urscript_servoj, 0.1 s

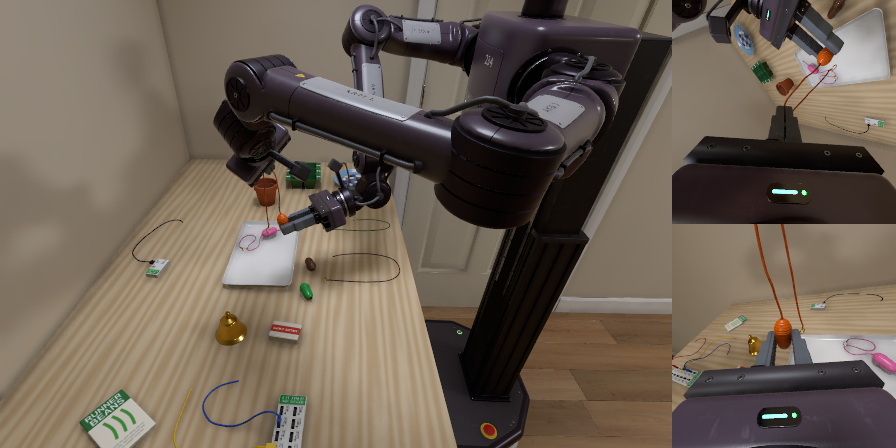R joints 100 -11 -137 99 -26 -72 -5, 521 128 951, 90 36 -25, 33 -93 -17, 22. L joints 91 55 -86 92 -58 36 106, 549 127 1089, 5 -76 -65, 56 56 -61, 1. Torso joints 758. Base. Camera 400 776 1404, 2 -83 -56, -100 -4 3
servoj([1.7408, -0.1975, -2.3883, 1.7317, -0.4612, -1.2653, -0.0794]) # right
rq_move(205) # right
servoj([1.5881, 0.9667, -1.5006, 1.6007, -1.0095, 0.6279, 1.8428]) # left
rq_move(254) # left
set_torso([0.758])
set_base([0.000, 0.000, 0.0000])

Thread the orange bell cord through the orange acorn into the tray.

rq_move(255) # right
